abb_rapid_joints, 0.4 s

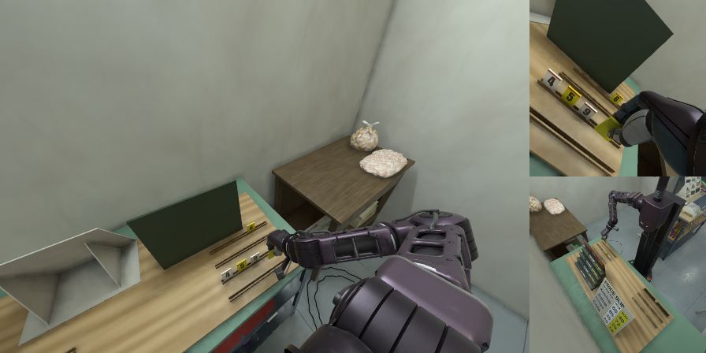R joints -14 76 -26 139 6 -59 76, 345 -259 124, 11 0 -99, 99 -5 11, 0, tips 12 33 104, 20 45 105, 5 45 105, -8 34 48, -18 35 44. Torso joints 793. Base. Camera 118 -54 686, 63 -46 -63, -59 -81 0
MoveAbsJ [-14.3,75.7,-26.3,139.1,5.9,-58.8,75.8], vmax, fine, tool0;
g_MoveTo 0.0;
Set_thumb [12.5,32.6,104.3];
Set_index [19.5,45.4,104.9];
Set_middle [4.9,44.7,105.0];
Set_ring [-8.1,34.4,47.8];
Set_little [-18.2,34.5,43.6];
Set_torso [792.8];
Set_base [0.0,0.0,0.0];

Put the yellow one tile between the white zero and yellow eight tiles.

MoveAbsJ [-14.3,75.6,-26.4,139.1,5.9,-58.9,75.7], vmax, fine, tool0;
Set_thumb [13.6,42.5,101.0];
Set_index [19.2,42.0,103.9];
Set_middle [4.6,39.9,102.8];
Set_ring [-8.2,34.5,47.6];
Set_little [-17.9,34.5,43.6];
Set_base [0.0,0.0,6.3];
